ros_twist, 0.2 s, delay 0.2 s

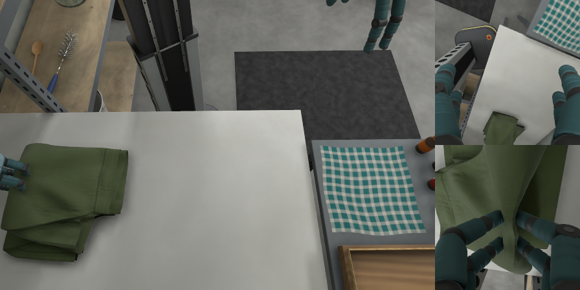R 176 -512 147, 8 15 -98, -50 -85 -17, 6, tips 19 -10 128, 19 12 127, -19 14 130, -19 -9 128. L 344 259 396, -2 -10 -100, 99 -15 0, 112, tips 18 66 131, 19 -67 131, -19 -66 131, -19 66 131. Base. Camera 587 -198 790, -35 20 -91, 51 86 0

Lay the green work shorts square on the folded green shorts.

right_twist: {linear: {x: -0.020, y: -0.036, z: -0.050}, angular: {x: -0.01, y: 0.01, z: -0.01}}
right_gripper: {position: 0.000}
right_thumb: {thumb_x: 0.000, thumb_y: 0.000, thumb_z: 0.000}
right_index: {index_x: 0.000, index_y: 0.000, index_z: 0.000}
right_middle: {middle_x: 0.000, middle_y: 0.000, middle_z: 0.000}
right_ring: {ring_x: 0.000, ring_y: 0.000, ring_z: 0.000}
left_twist: {linear: {x: 0.000, y: 0.000, z: 0.000}, angular: {x: 0.00, y: 0.00, z: 0.00}}
left_gripper: {position: 0.112}
left_thumb: {thumb_x: 0.000, thumb_y: 0.000, thumb_z: 0.000}
left_index: {index_x: 0.000, index_y: 0.000, index_z: 0.000}
left_middle: {middle_x: 0.000, middle_y: 0.000, middle_z: 0.000}
left_ring: {ring_x: 0.000, ring_y: 0.000, ring_z: 0.000}
cmd_vel: {linear: {x: 0.000, y: 0.000}, angular: {z: 0.00}}
